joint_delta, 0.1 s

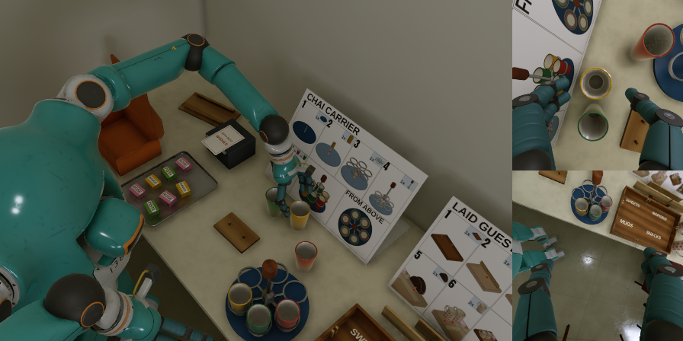R joints 1 121 34 141 -63 57 -96, 305 -206 1109, 33 26 -91, 90 -38 22, 126, tips 0 -75 146, 12 74 147, -12 74 147. L joints 62 72 -65 102 -105 57 -71, 511 283 853, 31 -16 -94, -47 -88 0, 81, tips 0 50 145, 12 -49 147, -12 -49 147. Torso joints 482. Base. Camera 476 -507 1894, -6 64 -76, 99 11 1

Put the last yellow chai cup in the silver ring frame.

R500500500500500501500500 L495500500493501493491501t500500500i500500500m500500500 B500500500
